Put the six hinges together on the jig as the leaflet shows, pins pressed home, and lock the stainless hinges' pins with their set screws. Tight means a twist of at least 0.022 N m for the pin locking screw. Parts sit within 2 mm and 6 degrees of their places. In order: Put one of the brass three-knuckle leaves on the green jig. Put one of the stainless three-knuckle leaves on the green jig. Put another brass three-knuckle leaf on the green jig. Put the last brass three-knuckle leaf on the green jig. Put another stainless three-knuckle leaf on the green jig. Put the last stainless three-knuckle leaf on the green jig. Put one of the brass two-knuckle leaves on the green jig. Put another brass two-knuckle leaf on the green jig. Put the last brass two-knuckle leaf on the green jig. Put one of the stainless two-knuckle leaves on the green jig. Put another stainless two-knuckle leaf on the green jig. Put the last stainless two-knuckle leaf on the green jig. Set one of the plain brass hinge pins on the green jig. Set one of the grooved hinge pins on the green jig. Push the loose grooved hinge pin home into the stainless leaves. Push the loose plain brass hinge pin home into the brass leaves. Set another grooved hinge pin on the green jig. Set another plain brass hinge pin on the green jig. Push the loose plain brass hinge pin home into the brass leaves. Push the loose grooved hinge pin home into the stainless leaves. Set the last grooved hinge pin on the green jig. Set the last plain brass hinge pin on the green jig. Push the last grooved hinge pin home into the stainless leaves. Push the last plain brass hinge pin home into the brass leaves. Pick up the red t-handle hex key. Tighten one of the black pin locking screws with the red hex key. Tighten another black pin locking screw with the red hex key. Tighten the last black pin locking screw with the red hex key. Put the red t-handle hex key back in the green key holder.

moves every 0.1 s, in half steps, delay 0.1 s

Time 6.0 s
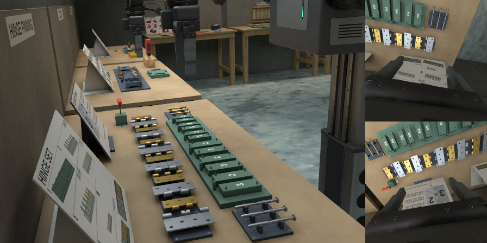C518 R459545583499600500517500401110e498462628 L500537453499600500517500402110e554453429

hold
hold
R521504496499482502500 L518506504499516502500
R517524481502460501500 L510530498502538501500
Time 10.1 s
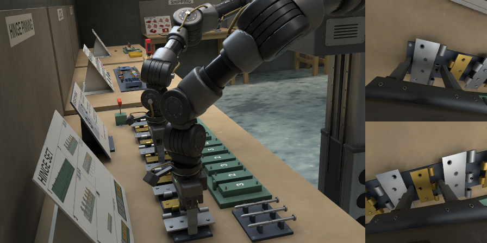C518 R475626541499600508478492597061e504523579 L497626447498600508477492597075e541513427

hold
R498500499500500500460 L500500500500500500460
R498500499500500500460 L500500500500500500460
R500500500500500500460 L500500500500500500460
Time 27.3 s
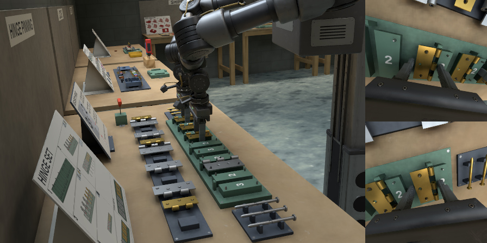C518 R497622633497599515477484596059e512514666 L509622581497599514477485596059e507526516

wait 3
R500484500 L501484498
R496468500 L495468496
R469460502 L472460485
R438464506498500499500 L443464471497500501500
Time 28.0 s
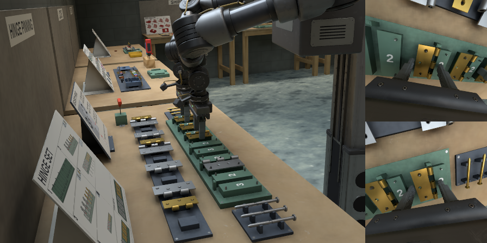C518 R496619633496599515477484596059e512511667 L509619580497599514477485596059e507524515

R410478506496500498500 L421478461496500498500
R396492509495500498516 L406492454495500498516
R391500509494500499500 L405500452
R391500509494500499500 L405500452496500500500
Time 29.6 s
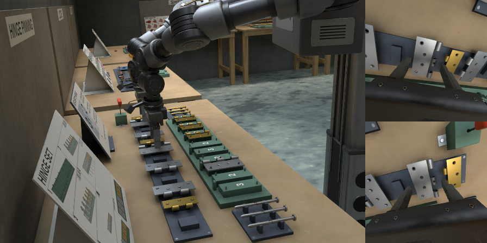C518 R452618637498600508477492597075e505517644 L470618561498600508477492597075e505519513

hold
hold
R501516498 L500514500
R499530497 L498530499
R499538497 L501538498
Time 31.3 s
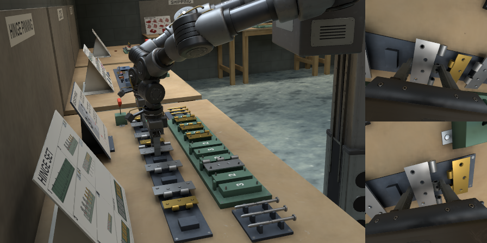C518 R452626637498600508477492597064e506523639 L470626561498600508477492597064e507525516

R500498500500500500490 L500500500500500500490
hold
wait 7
R500478500 L501482498
R502456496 L503462497
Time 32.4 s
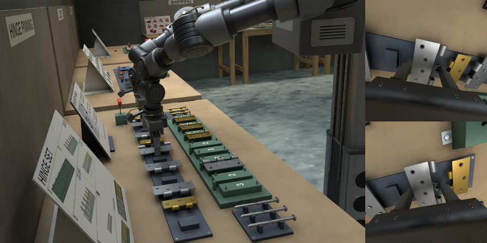C518 R452626637498600508477492597064e506524639 L470626561498600508477492597064e507525516

R516434479 L512436483e477448453
R535430454 L529428469e475440428
R554448428502500501500 L548446440
R566476409 L565476422
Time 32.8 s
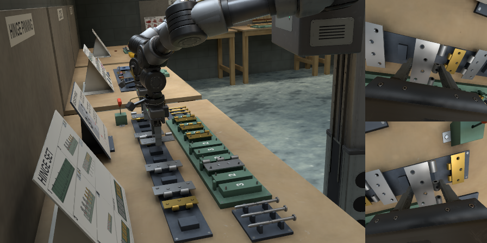C518 R456614631498600508477492597064e505513647 L473614557498600508477492597064e503516507

R573494399 L573494410
R571500398 L571498409503500499500
R573500399 L573500410
R574498401 L574500412
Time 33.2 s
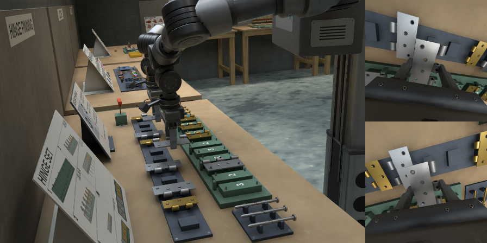C518 R470613612498600509478491597064e505511646 L487613539497600509477490597064e503514485

R574498401502500501500 L574498412e523494403
R574498401 L574498412e528496407
R574500401 L572498411e533496405
R572498401e497508422 L572500411503500499500e539498406
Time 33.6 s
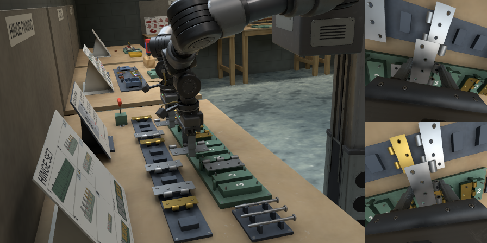C518 R484613592497599510478490597064e503513636 L501613522497600509477490597064e507513465

R572498401501498498500e497500411 L572500411
R572498401e502500407 L572500411
R574498401e507498400 L572498411500500500500
R574498401502500501500e513494396 L572498411
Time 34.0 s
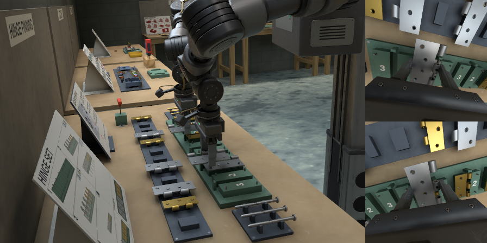C518 R498613572498599510477490597064e503514620 L515613504497599511477489597064e516513446

R571498402e519500397 L573498414
R571498404e525508398 L569500417502500501500
R560504419e526512415 L556506433
R544510441 L538512453
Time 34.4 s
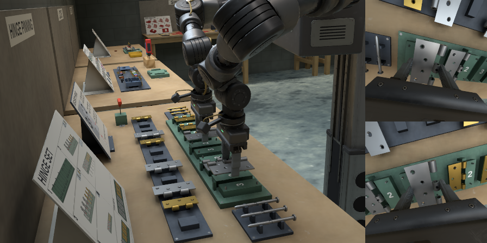C518 R513613553497599511477489597064e506515599 L529613487497599511477489597064e531513428

R524518469 L521518477
R508524491 L507522494
R499518502 L499516502
hold
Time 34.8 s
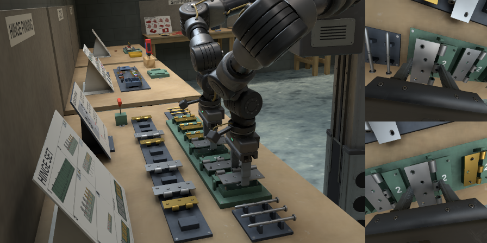C518 R517617547498599511477489597064e510518591 L533617483497599511477488597064e538515422

R500498500
hold
hold
hold
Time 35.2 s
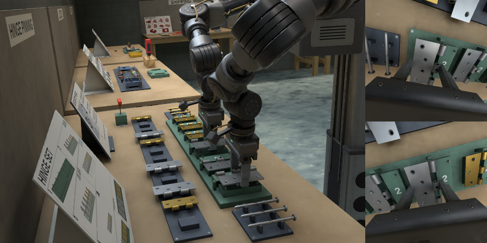C518 R517617547498599511477489597064e510519591 L533617483497599511477488597064e538516422

hold
hold
hold
L499498502
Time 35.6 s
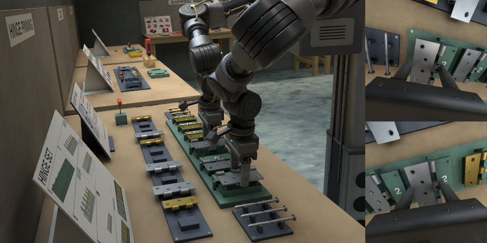C518 R517617547498599511477489597064e510519591 L532617483497599511477488597064e538516422

hold
hold
hold
R502504501502500501500 L500504500
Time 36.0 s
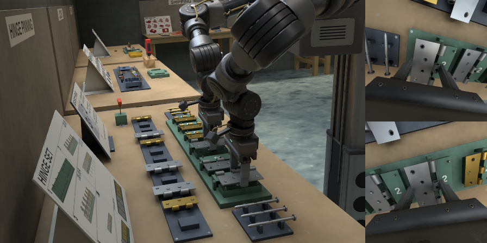C518 R517617547498599511477489597064e510519591 L532617483497599511477488597064e538516422

R503510499 L500510500
R503514499 L500514500
R501516498 L500514500
R500514500 L500514500
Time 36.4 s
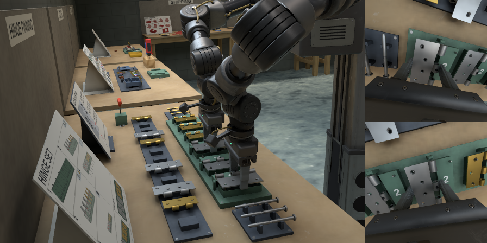C518 R517620547497599512477488597064e511520590 L532620483497599511477488597064e538517422

R502512501 L499512502
hold
R501504498500500500510 L499504502499500502510
R501502498500500500508 L499500502500500500508
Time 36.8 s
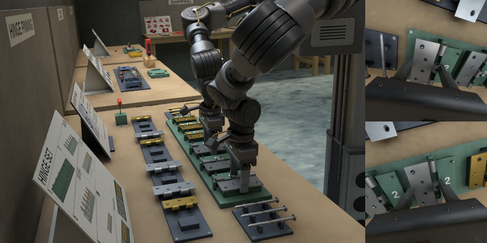C518 R517622547497599512477488597064e512522590 L532622483497599511477489597064e538518423

L499500502
R499500502
hold
hold
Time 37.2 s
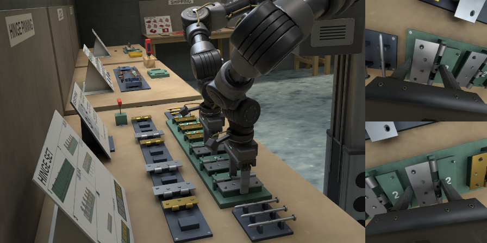C518 R517622546497599512477488597072e512522589 L532622483497599511477489597072e538519423

hold
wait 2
R500482500 L500482500
R500464500 L500464500
R500452500 L500452500
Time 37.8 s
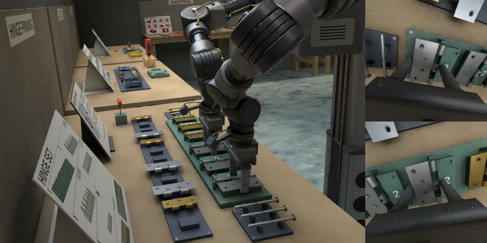C518 R517620546497599512477488597072e512521590 L532620483497599511477489597072e538518423

R502456501 L500456500
R499470502 L500472500
hold
L500498500
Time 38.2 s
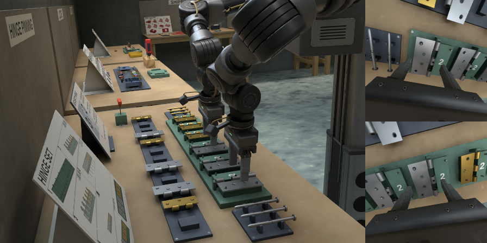C518 R517613547497599512477488597072e510516591 L532613483497599511477489597072e538513421

hold
hold
R502500501 B500500495
B500500481
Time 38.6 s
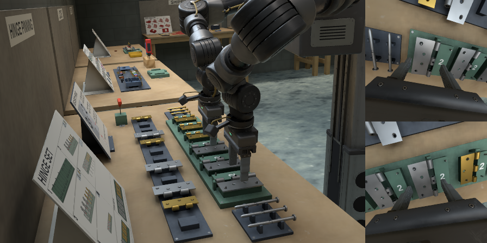C518 R517613547497599512477488597072e510516591 L532613483497599511477489597072e538513421

L499500502 B500500463
L498500505 B500500450
B500500448
R500500504 B500500456
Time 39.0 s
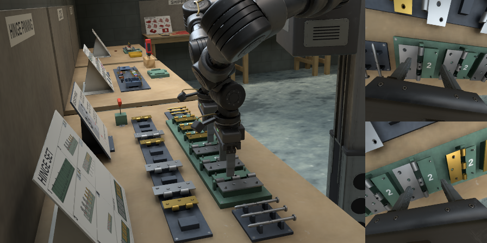C518 R516613558499599512489488599072e513516600 L523613493498599511488489599072e525513429

B500500473
hold
R501498492 L503500493
hold
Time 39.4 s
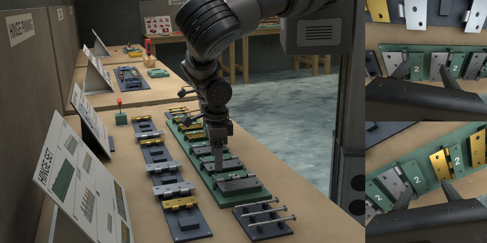C518 R516613565499599512496488599072e517516610 L519613500499599511495489599072e513513438

hold
hold
R500500504
hold
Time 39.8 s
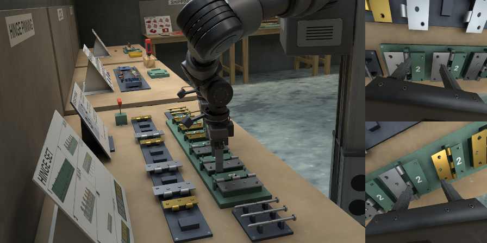C518 R516613564499599512495488599072e517516609 L519613499499599511495489599072e514513438

hold
hold
hold
hold
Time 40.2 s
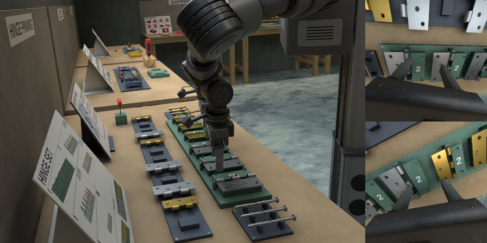C518 R516613564499599512495488599072e517516609 L519613499499599511495489599072e514513438

R481500509498498499500 L492500488498498499500
R456502516494494499500 L481500470494496499500
R423502525490492498500 L463502444490490498500
R400504533488490497500 L451504428488488497500
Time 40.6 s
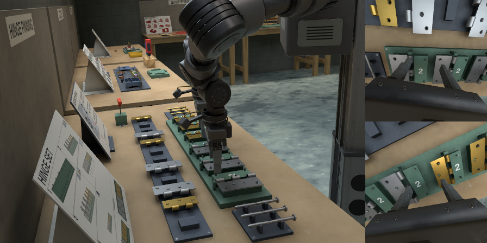C518 R511613566500600510493490599072e516515611 L517613495499600509493491599072e515512436

R389504539486488498500 L441506415486486498500
R385504539486486498489 L439504410486486498489
R384504541486486498500 L443504411484484497500e510484487
R388504536485486500500 L447504418486486498500e502482496
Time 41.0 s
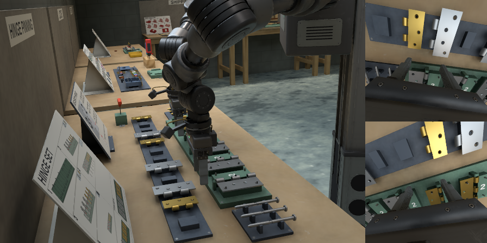C518 R489614574502600501484500599072e515514618 L505614478501600500483501599072e519509431

R405506532487488501500 L457508435487490499500e498490499
R428512525489492500500 L469514456491492500500
R459520513 L486520478
R485524504 L497522492
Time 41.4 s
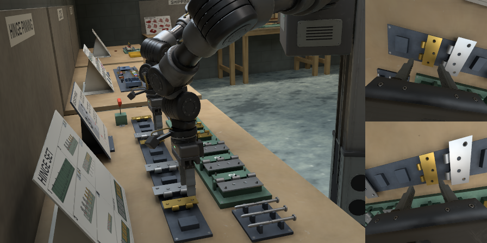C518 R471616580503600492477508597061e516516615 L498616467502600492476508597061e519507431

R498516499 L501516498
hold
hold
hold
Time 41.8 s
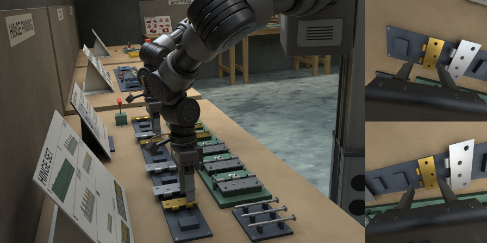C518 R470618580503600492477508597061e517520612 L497619466502600492476508597061e519509432

hold
R500500500
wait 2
R499516502 L501514503
R498530504 L498528504500502500500
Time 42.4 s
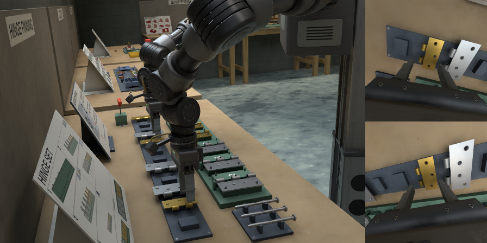C518 R470618580502600492477508597061e517520612 L497619466502600492476508597061e519509432

R500538504 L498536504
R499534502499500502500 L499532502
R500522500 L502522501
L502508501
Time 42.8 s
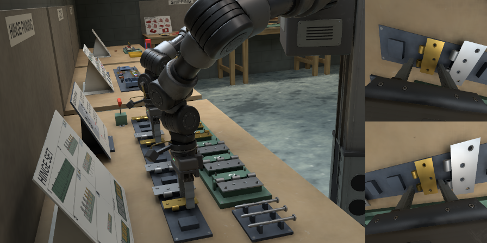C518 R470625580502600492477508597061e519525608 L497625467502600492477508597061e518513434

hold
hold
R500500500500500500460 L500500500500500500460
R500500500500500500460 L500500500500500500460
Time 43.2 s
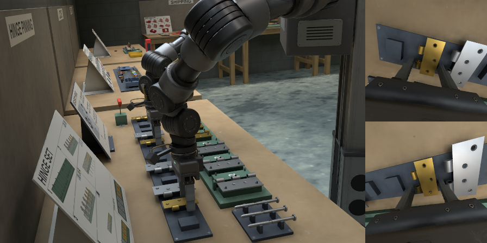C518 R470626580502600492477509597061e520526608 L497626467502600492477508597061e517514434

R500500500500500500460 L500500500500500500460
L500498500500500500460
R500500500500500500490 L500498500500500500490
R500500500500500500490 L500498500500500500490
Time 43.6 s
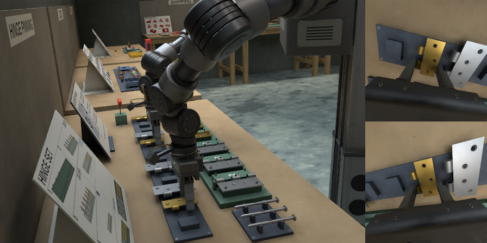C518 R470626580502600492477509597050e520526608 L497626467502600492477508597050e517514434

R502500501500500500490 L502500501500500500490
hold
hold
hold
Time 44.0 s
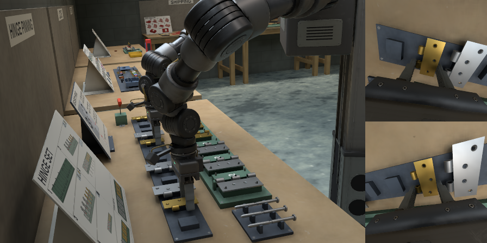C518 R470626580502600492477508597050e520526608 L497626467502600492477508597050e517514434

hold
hold
R499490502 L500478500
R499480502 L500456504
R499458502 L503434528
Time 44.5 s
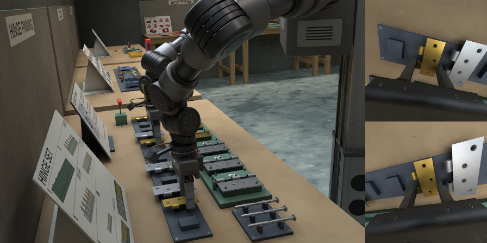C518 R470625580502600492477508597050e520526608 L497624467502600492477508597050e518513434

R504444506 L508432556498500499500
R513442525 L509452589e451484553
R522454545498500499500 L511480610496500498500e431500581
R527472562496500498500 L513496624496500498500e424512602
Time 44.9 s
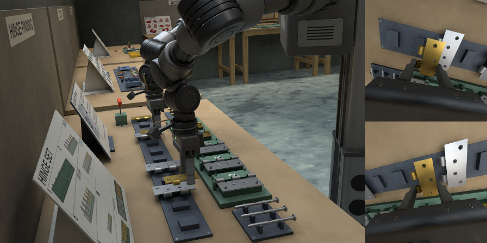C518 R472615583501600492477508597050e516517617 L499613479502600491477509597050e514508436

R532490571495500498500 L515500625e430516609
R535498574 L515498625498500499500
R536500573496500498500 L516498623498500499500
R537498571496500498500 L516498623498502499500
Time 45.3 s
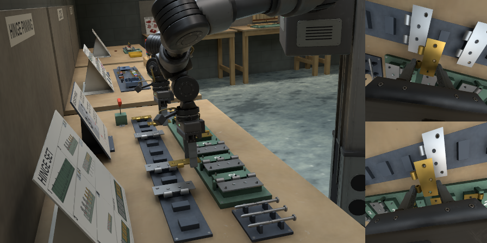C518 R477613597502599489477511597050e515513638 L501613504503599489477511597050e500510457

R535498570 L515500620496502500500
R534498572496500498500 L514500622e469508635
R533500574 L514500622e476490640
R535500574496500498500 L513498624498500499500e486486642
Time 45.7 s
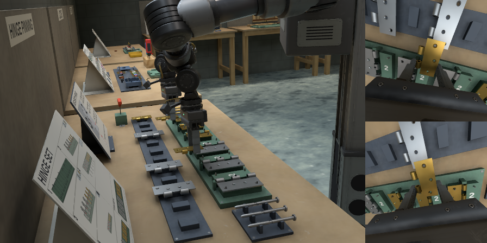C518 R484613611503599487477513597050e518511655 L504613528503599487477513596050e492514483

R536500573496500498500 L514498622
R536498573496500498500e530488570 L516498623498500499500
R534498572e531486564 L517500621498500499500
R535498570496500498500 L517500621498500499500e524490633
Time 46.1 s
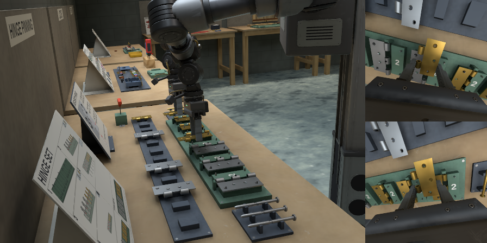C518 R491613626503599485477515596050e524510670 L507613552504599485478515596050e491513509

R535500570 L515500620497500501500e532484630
R531500564496500498500 L512498621497500501500
R524502554 L514498618
R515508535 L513502600498500499500
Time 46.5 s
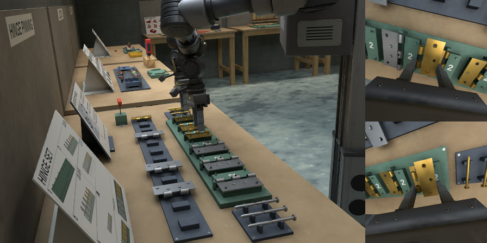C518 R497613639504598483478518596050e531508682 L510613577504598483477518596050e497512535

R510514517 L511508575
R505518504500500500500 L505518544
R500516500 L499522517
L499518502
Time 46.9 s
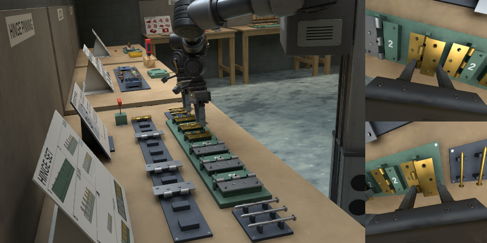C518 R499616643504598482477518596050e534509686 L511615590505598482477519596050e506515551

hold
R501500498
hold
hold
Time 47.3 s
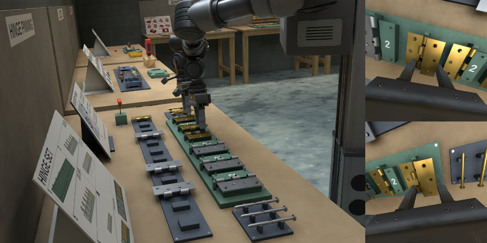C518 R499617642504598482478518596050e534510685 L512617590505598482478518596050e506516551

hold
R500498500
hold
hold
L501500498
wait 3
R500506500499500502500 L500504500
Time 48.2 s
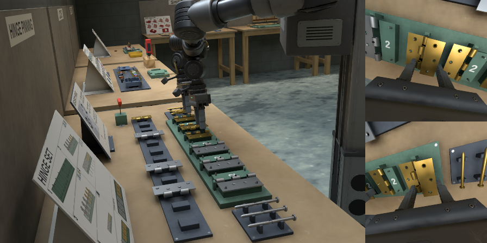C518 R499617643504598482478518596050e534510685 L511617590504598482478518596050e506516551

R499512502 L500510500
R499518502 L500516500
R499516502 L500516500
R500516500 L500516500
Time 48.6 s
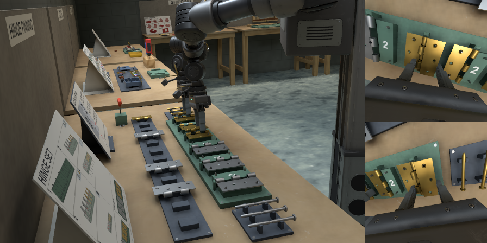C518 R499619643504598482477518596050e534512685 L511619590505598482478518596050e507518551

R501514498 L500512500
L501508498
R502504501500500500510 L501504498500500500510
R502500501500500500509 L501500498499500502509
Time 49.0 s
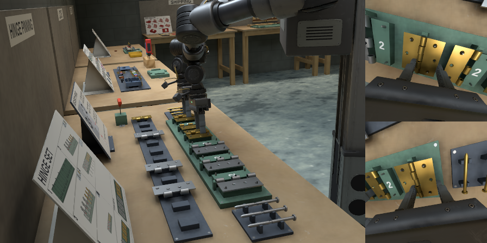C518 R499622643504598482477518596050e534514685 L511622590504598483477518596050e508520552

L501500498
L500500500500500500500
L500500500
hold
